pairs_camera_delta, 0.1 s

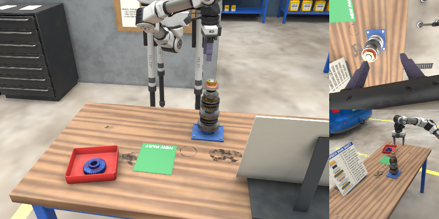R 173 -224 1075, 2 85 52, -1 -52 85, 70. Base. Camera 726, -2 -85 -52

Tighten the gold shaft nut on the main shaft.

done
